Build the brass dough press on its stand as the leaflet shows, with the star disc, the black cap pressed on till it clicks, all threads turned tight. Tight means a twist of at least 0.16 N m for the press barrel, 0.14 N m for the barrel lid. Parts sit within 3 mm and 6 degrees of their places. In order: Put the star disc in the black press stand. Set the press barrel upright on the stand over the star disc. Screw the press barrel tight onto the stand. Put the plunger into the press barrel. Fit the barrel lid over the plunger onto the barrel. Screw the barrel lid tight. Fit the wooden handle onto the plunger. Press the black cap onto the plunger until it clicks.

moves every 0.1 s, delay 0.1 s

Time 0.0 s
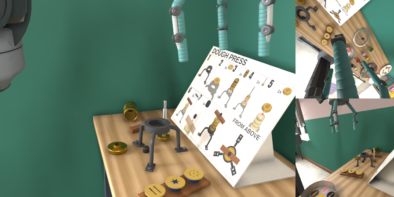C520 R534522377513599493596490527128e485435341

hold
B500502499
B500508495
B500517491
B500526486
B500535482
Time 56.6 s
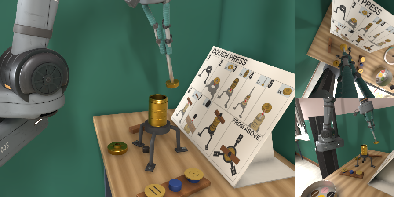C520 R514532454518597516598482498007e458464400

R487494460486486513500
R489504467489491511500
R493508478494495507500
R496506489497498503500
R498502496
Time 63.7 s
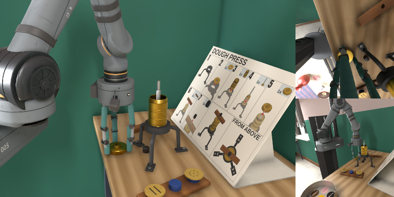C520 R480602441500600499569501572058e466477416

R500500500500500500493
R500500500500500500504
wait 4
R500489500501499499500
R500477501503498497500
R500465501507496494500
R501456501510493491500
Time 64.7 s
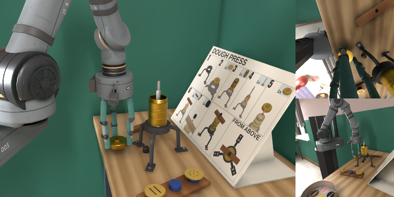C520 R480594442505600505567493574058e461471408

R501451501511492489500
R502450501510491489500
R503450502507490491500
R504450501503489494500
R508451501500489496500
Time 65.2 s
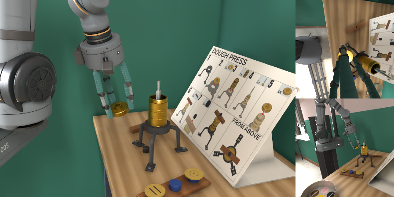C520 R481569442519596523552471581058e449463385

R512452500498489497500
R519455498494489500500
R527461496491489503500
R536471495489490506500
R542482493487491508500
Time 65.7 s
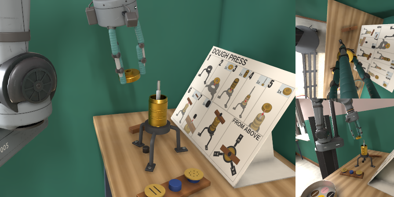C520 R493544440512598515532481593058e449463382

R542493493487492508500
R537502495490494507500
R524509497493496504500
R512513498496498501500
R504509499499499500500
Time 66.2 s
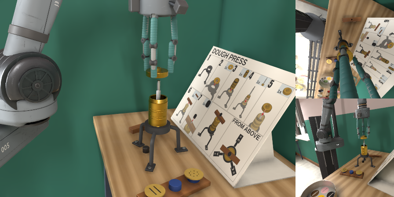C520 R508545438501600500524500597058e464467397

hold
hold
hold
R499500500
hold
hold
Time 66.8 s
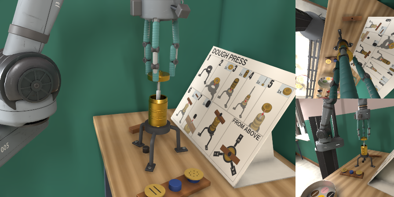C520 R509546438501600500524500597058e465468397

hold
R500506499
R500512498500500501500
R500516498
R501517499
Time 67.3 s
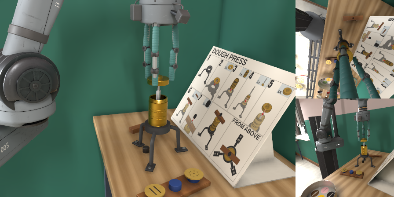C520 R509551437500600500524500597058e466468397

R500517500
R500515500
R500512500
R499510500
R500508500
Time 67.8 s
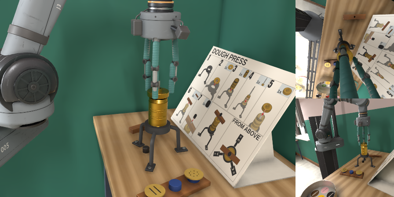C520 R509558437500600500524500597058e467469398

R500507500
R499505500
hold
hold
R499503500499514501500
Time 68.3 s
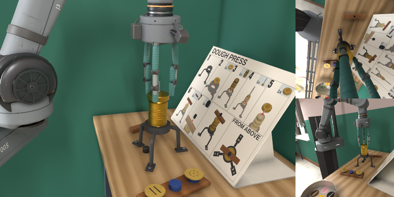C520 R509560437501600501524499597058e467470398

R499503500499530501500
R499503500500543501500e502502500
R499503500500550501500
R499503500500554501500
R499503500500555501500
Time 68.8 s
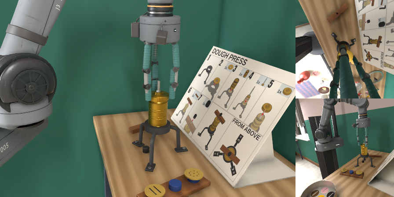C520 R509560437501600500585499553058e467470398

R499503500500555501500
R499503500500554501500
R499503501500554501500
R499503501500554501500
R499503500500554501500e501502499
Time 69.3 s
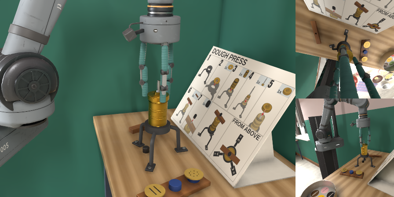C520 R509560437501600500591499457058e467469399

R499503500500555500500
R499503500500555500500
R499503501501554501500
R499503501501554501500
R499503501500555500500
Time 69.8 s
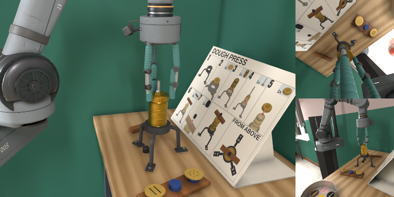C520 R509560437500600500523500403058e467469399

R499503501500555500500
R499503500500554500500
R499502500501554500500
R499502500501554500500
R499502501500554500500e502502500
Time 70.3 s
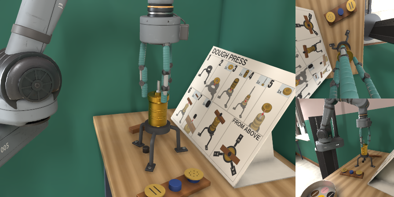C520 R509560437500600500431500428058e467469399

R499502501500555500500
R499502500500554500500
R499502500500555500500
R499502500500555500500
R499502500500554500500
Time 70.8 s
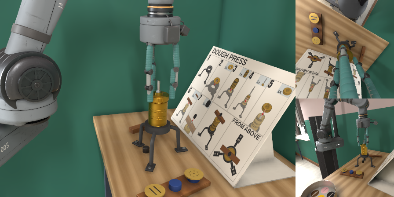C520 R509560437500600500405500530058e467468400

R499502500500554500500
R499502500500551500500
R499502500500537500500
R500502500500522500500e499498505
R500502500500514501500e496494512
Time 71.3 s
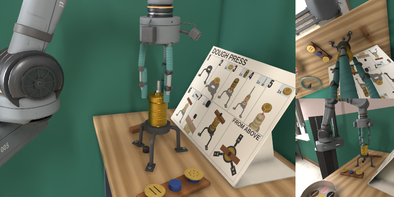C520 R509560437501600500448500586058e467468400

R500502500500512501500e491492519
R500502500499512500500e489494522
R499502501499509500510e490497519
R499502500499505500500
hold
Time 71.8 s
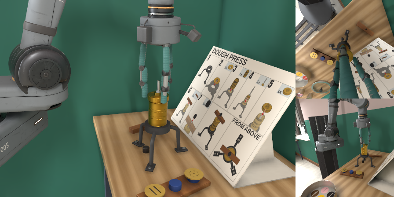C520 R509561437500600501466499594062e462465408

hold
hold
hold
R500500501500493500500
R500500500500480500500
R500500500500466500500
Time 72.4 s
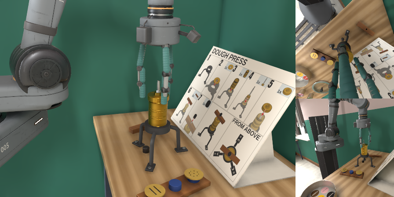C520 R509561437500600500459500591068e462465408

R500500500500456500500
R500500500500450500500
R500500500500447500500
R500500500500447500500
R500500500500448500500
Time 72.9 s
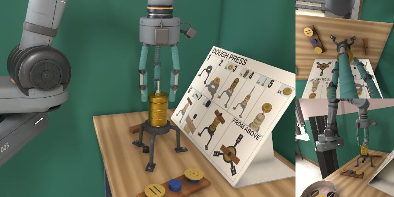C520 R509561437500600500407500537068e463465407

R500500500501448501500
R500500500501447501500
R500500500500447500500
R500500500500448500500
R500500500500448500500
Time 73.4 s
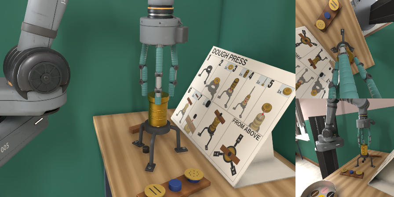C520 R508561437500600500423500436068e465466404

R500500500501447500500
R500500500500447500500
R500500500500447501500
R500500500500447501500
R500500500500448500500
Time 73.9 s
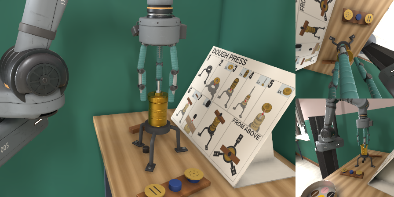C520 R508561437500600500511500401068e466467402

R500500500500448500500
R501500500500447500500
R501501500500447501500
R500500499500447501500
R500500500500448500500
